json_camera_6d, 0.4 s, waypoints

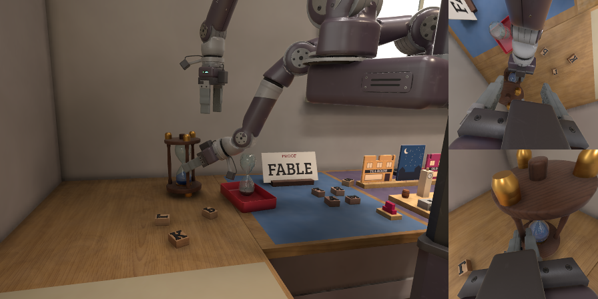R -121 58 952, -83 42 37, 33 -17 93, 12. L -39 -126 880, -3 98 21, -37 18 -91, 80. Base. Camera 365, 3 -98 -21
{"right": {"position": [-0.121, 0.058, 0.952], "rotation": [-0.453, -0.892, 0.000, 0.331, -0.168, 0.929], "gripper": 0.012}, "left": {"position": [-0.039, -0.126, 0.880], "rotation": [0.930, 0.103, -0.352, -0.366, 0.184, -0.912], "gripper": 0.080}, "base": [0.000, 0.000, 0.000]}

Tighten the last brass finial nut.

{"right": {"position": [-0.128, 0.058, 0.961], "rotation": [-0.444, -0.896, -0.027, 0.319, -0.186, 0.929], "gripper": 0.000}, "left": {"position": [-0.039, -0.125, 0.879], "rotation": [0.928, 0.104, -0.357, -0.371, 0.190, -0.909], "gripper": 0.080}, "base": [0.000, 0.000, 0.000]}
